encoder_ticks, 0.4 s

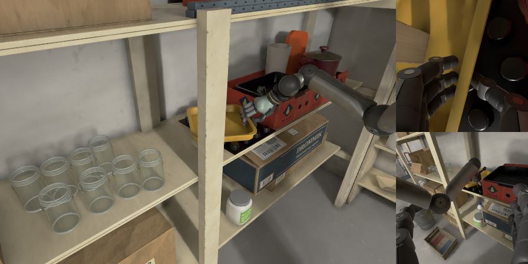R joints 45 45 -18 115 -65 31 165, 484 -60 1352, -2 99 -17, 99 -1 -13, 126, tips 0 -75 145, 23 74 147, 0 74 147, -23 74 147. L joints 49 -10 47 85 72 -33 -23, 578 592 1040, 22 59 -78, 35 -79 -50, 14, tips 0 19 144, 23 -14 146, 0 -12 146, -23 -11 146. Torso joints 876. Camera -403 717 1568, 85 8 -52, 8 -100 -1
2561,2561,1844,3354,1311,2402,3926,126,0,-75,145,23,74,147,0,74,147,-23,74,147,2604,1934,2586,3010,2862,1676,1788,14,0,19,144,23,-14,146,0,-12,146,-23,-11,146,876

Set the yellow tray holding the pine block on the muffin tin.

2561,2561,1844,3354,1311,2402,3926,126,0,-75,145,23,74,147,0,74,147,-23,74,147,2621,1936,2587,3001,2887,1684,1787,28,0,26,145,23,-20,147,0,-20,147,-23,-21,147,876
